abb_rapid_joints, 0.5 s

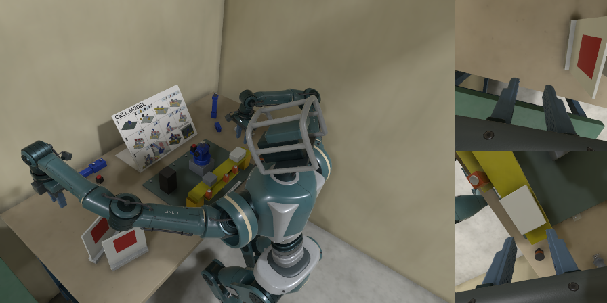R joints 123 44 -98 114 -62 95 -17, 371 -159 217, 0 -1 -100, 100 -6 0, 40. L joints 120 57 -109 39 -86 107 -95, 476 596 236, 0 0 -100, -97 -26 -1, 32. Torso joints 291. Base. Camera -306 637 1029, 52 -55 -65, -67 -74 9
T_ROB_R: MoveAbsJ [122.9,44.3,-97.8,114.1,-62.4,94.9,-17.0], vmax, fine, tool0;
T_ROB_R: g_MoveTo 40.2;
T_ROB_L: MoveAbsJ [120.4,56.9,-108.7,39.0,-85.6,106.8,-95.1], vmax, fine, tool0;
T_ROB_L: g_MoveTo 32.4;
Set_torso [290.9];
Set_base [0.0,0.0,0.0];

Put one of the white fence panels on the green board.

T_ROB_R: MoveAbsJ [122.9,44.2,-97.8,114.1,-62.4,94.9,-17.0], vmax, fine, tool0;
T_ROB_L: MoveAbsJ [120.4,56.8,-108.7,38.8,-85.6,106.8,-95.2], vmax, fine, tool0;
Set_base [13.4,-75.8,5.5];
